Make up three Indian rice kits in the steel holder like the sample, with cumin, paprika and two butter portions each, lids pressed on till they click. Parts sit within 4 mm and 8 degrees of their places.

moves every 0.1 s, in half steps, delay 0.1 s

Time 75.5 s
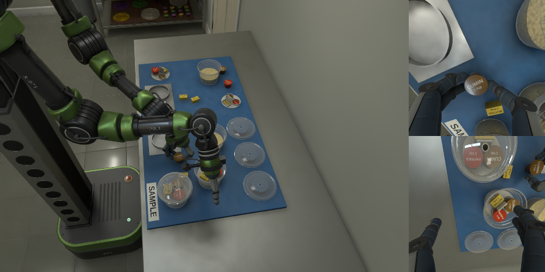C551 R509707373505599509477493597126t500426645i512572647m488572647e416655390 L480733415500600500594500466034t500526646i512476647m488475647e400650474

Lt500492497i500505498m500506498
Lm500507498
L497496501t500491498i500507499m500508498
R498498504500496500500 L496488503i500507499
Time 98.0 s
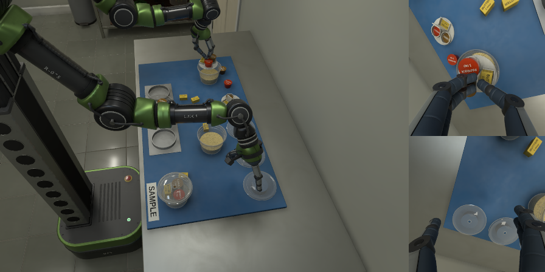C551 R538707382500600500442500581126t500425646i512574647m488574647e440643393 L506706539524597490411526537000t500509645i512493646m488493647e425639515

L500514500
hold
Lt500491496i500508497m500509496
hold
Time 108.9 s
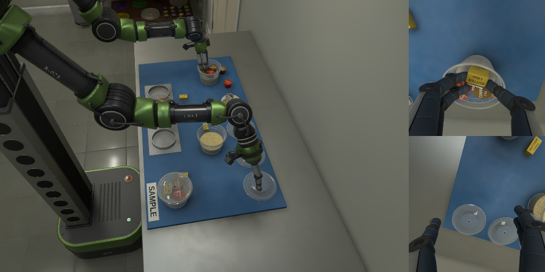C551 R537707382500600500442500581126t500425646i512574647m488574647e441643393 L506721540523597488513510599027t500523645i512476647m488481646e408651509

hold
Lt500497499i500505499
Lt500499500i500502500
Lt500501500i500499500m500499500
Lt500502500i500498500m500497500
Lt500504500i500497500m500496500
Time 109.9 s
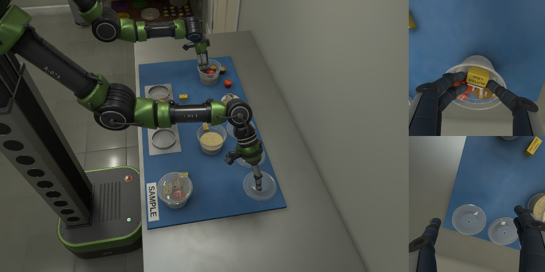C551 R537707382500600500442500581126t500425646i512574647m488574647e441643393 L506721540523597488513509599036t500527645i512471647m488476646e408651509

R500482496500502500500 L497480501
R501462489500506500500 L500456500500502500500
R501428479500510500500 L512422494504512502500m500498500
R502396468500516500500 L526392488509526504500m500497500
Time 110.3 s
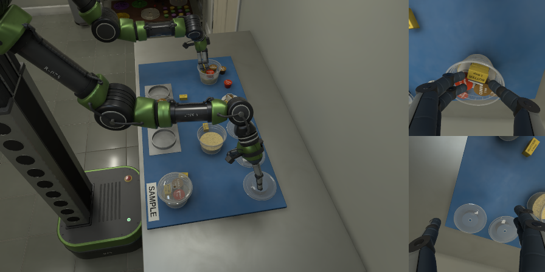C551 R538703381500600500443500582126t500425646i512574647m488574647e441643393 L506718540523597488513509599039t500529645i512471647m488476646e407651509

R506370459500518500500 L546368482515544510500
R506360454500522500500 L562358476521560512500i500501500m500498501
R508356455500522500500 L574354471523572517500
R507358457500522500500 L577358468523578517500
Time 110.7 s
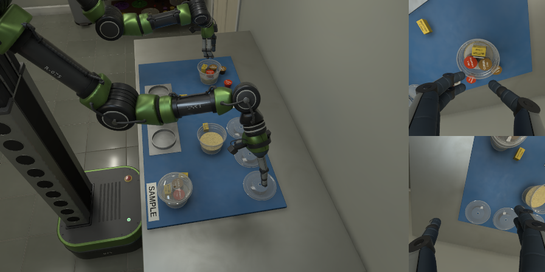C551 R539683375500600500452500588126t500425646i512574647m488574647e444641391 L513697538516598491537502593040t500529645i512471647m488473646e412649509

R505372461500518500500 L574372471518574518500
R503390466500516500500 L563392475515566516500
R501418474500512500500 L546418482509550513500
R499442484 L530444488506534510500
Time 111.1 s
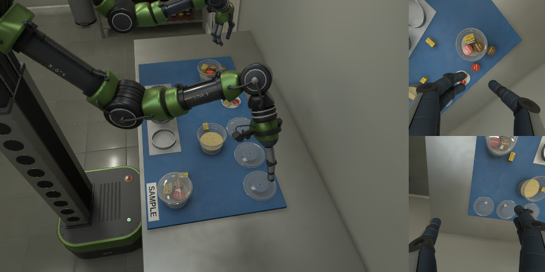C551 R540664369501600500461500592126t500425646i512574647m488574647e450636389 L525678533503600498570499571040t500529645i512472647m488472647e425640509

R497468492499504502500 L516468494502520505500
hold
L500494500500504500500
R497498501
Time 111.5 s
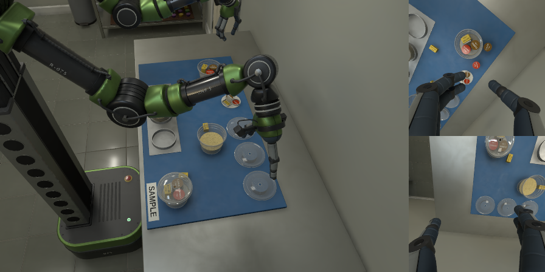C551 R541658367500600500463500593126t500425646i512574647m488574647e453634388 L528672532500600499578501563040t500529645i512472647m488472647e431636509

hold
L497498501
B500496500
B500486500
B499472500
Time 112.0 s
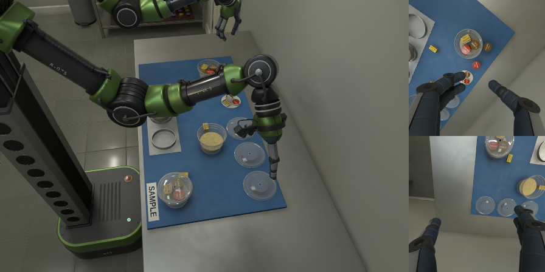C551 R541658367500600500464500593126t500425646i512574647m488574647e453633387 L528672532500600500578500562040t500529645i512472647m488472647e431636508

B499459500
B499451500
B499448500
B498450499
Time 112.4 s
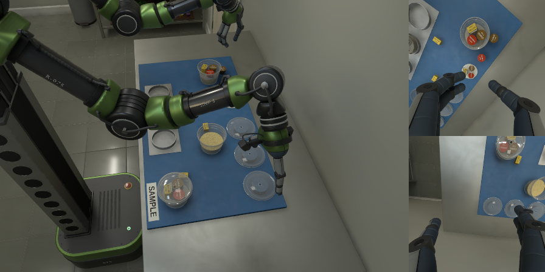C551 R543658352500600499463501593126t500425646i512574647m488574647e455633372 L531673517500600499578501562040t500529645i512472647m488472647e433636493

B498458499
B499471500
B500486501
hold
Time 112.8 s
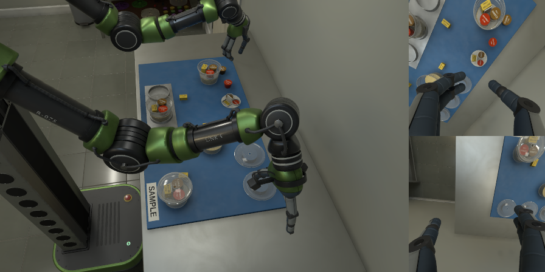C551 R546659331500600500464500593126t500425646i512574647m488574647e458633354 L534672496500600500578500562040t500529645i512472647m488472647e436636475

hold
hold
hold
hold
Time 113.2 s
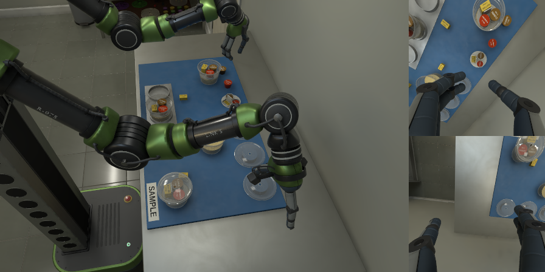C551 R546658335500600499463501593126t500425646i512574647m488574647e458633354 L533673499500600499578501562040t500529645i512472647m488472647e436636475

hold
hold
hold
hold
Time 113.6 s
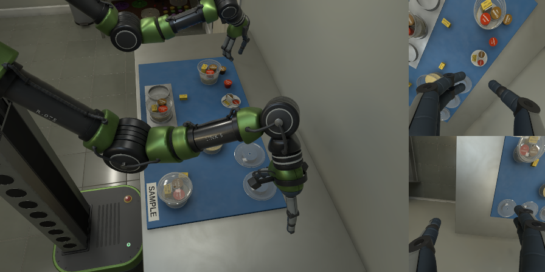C551 R546659332500600500464500593126t500425646i512574647m488574647e458633353 L534672497500600500578500562040t500529645i512472647m488472647e436636474

hold
hold
hold
hold
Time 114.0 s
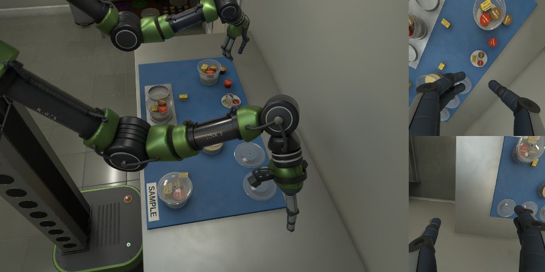C551 R546658333500600500463500593126t500425646i512574647m488574647e458633353 L533672498500600500578500562040t500529645i512472647m488472647e436636475

hold
R497506501e504504500 L497506501e504504500
R497516501e504514500 L497518501e504514500
R496532503e504530500 L497532501e504530500
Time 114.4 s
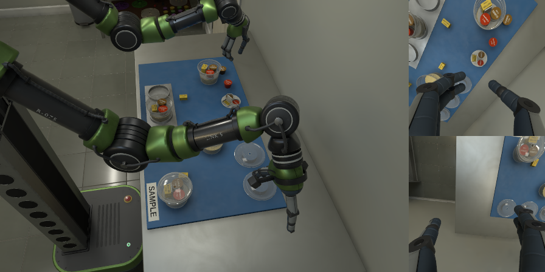C551 R546659333500600500464500593126t500425646i512574647m488574647e458634353 L534673497500600500578500562040t500529645i512472647m488472647e436636475

R497544501e504542500 L497546501e504542500
R497558501e502552501 L497558501e504550502
R498566499e500556500 L497566501e502554501
R497564501e502556501 L497562501e502554501
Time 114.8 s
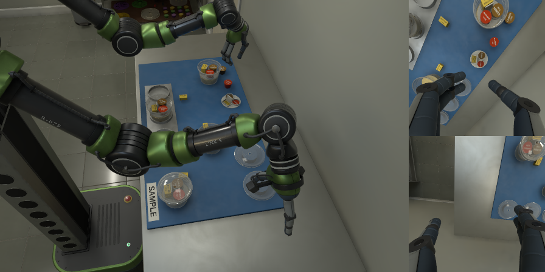C551 R546665333500600500463500593126t500425646i512574647m488574647e458640353 L533679498500600500578500562040t500529645i512472647m488472647e436642474

R497558501e502554501 L497558501e504554500
R497554501e504554500 L497554501e504552500
R497554501e504554500 L497554501e504552500
R497554501e504554500 L497556501e504552500
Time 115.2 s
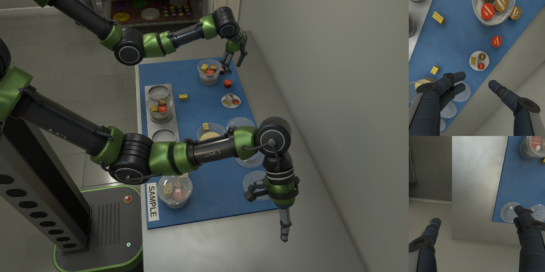C551 R546676333500600500463500593126t500425646i512574647m488574647e458649353 L533690498500600500578500562040t500529645i512472647m488472647e435652475

R497556501e504554500 L498556499e504552500
R497556501e504554500 L498556499e504554500
R497556501e504554500 L498556499e504554500
R497554501e504554500 L497554501e504554500
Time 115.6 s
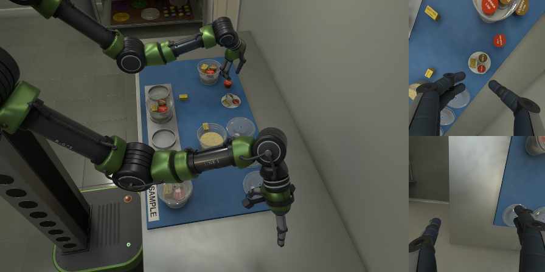C551 R546685333500600500463500593126t500425646i512574647m488574647e458659353 L534699498500600500578500562040t500529645i512472647m488472647e436661475

R497554501e504554500 L497556501e504554502
R496554500e504554500 L496556500e504554502
R496554500e504554500 L496554500e504554500
R498554499e503554499 L497554501e504554500
